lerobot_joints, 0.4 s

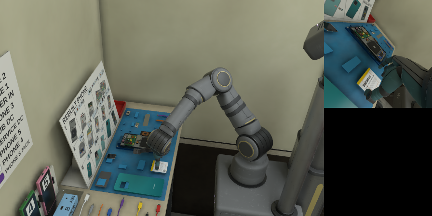R joints 38 42 80 113 116 -99 -29, 403 57 38, 0 1 -100, 3 -100 -1, 44, tips 13 0 101, 13 78 101, 5 36 63. Torso joints 416. Base. Camera 265 979 928, 12 -81 -57, -99 -16 3
{"j1.pos": 38.4, "j2.pos": 41.9, "j3.pos": 80.4, "j4.pos": 112.8, "j5.pos": 115.9, "j6.pos": -98.9, "j7.pos": -28.9, "grip.pos": 55, "thumb_x.pos": 13.1, "thumb_y.pos": 0.5, "thumb_z.pos": 100.8, "index_x.pos": 12.8, "index_y.pos": 78.4, "index_z.pos": 101.5, "middle_x.pos": 4.9, "middle_y.pos": 36.2, "middle_z.pos": 62.7, "t1.pos": 416.2, "forward.pos": 0.0, "left.pos": 0.0, "turn_left.pos": 0.0}

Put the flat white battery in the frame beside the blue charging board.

{"j1.pos": 36.6, "j2.pos": 40.5, "j3.pos": 78.3, "j4.pos": 112.6, "j5.pos": 118.4, "j6.pos": -98.1, "j7.pos": -27.1, "grip.pos": 55, "thumb_x.pos": 12.8, "thumb_y.pos": 0.6, "thumb_z.pos": 100.1, "index_x.pos": 12.8, "index_y.pos": 78.6, "index_z.pos": 101.5, "middle_x.pos": 4.9, "middle_y.pos": 36.2, "middle_z.pos": 62.8, "t1.pos": 415.4, "forward.pos": 0.0, "left.pos": 0.0, "turn_left.pos": 0.0}
